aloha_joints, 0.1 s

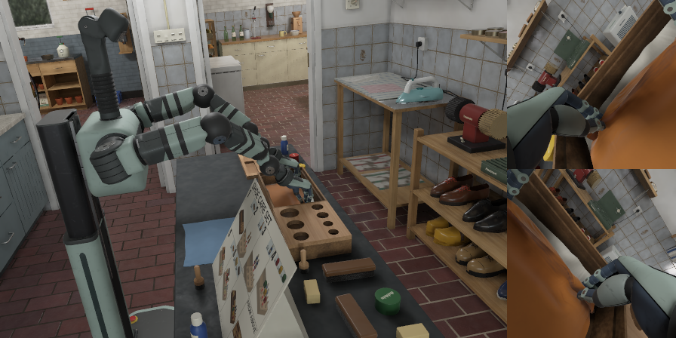R joints 105 1 38 72 34 15 -11, 659 -67 38, 13 0 -99, 99 -3 13, 0, tips 13 32 106, 19 43 106, 5 43 106, -11 38 102. L joints 106 9 36 73 27 14 -21, 671 109 40, 14 -1 -99, -99 4 -14, 0, tips 13 -33 106, 19 -44 106, 5 -43 106, -11 -39 103. Torso joints 703. Base. Camera 293 -1327 728, 14 91 -39, 98 -18 -8
[1.845, 0.149, 0.636, 1.279, 0.465, 0.247, -0.362, 0.00, 0.013, -0.033, 0.106, 0.019, -0.044, 0.106, 0.005, -0.043, 0.106, -0.011, -0.039, 0.103, 1.840, 0.023, 0.662, 1.256, 0.594, 0.257, -0.193, 0.00, 0.013, 0.032, 0.106, 0.019, 0.043, 0.106, 0.005, 0.043, 0.106, -0.011, 0.038, 0.102, 0.703, 0.000, 0.000, 0.000]

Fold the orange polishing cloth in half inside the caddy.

[1.883, 0.165, 0.642, 1.339, 0.483, 0.263, -0.346, 0.00, 0.018, -0.070, 0.085, 0.015, -0.022, 0.095, 0.005, -0.032, 0.099, -0.011, -0.039, 0.102, 1.871, 0.032, 0.671, 1.294, 0.609, 0.260, -0.181, 0.00, 0.017, 0.069, 0.085, 0.015, 0.022, 0.095, 0.004, 0.032, 0.099, -0.011, 0.038, 0.102, 0.703, 0.000, 0.000, 0.000]
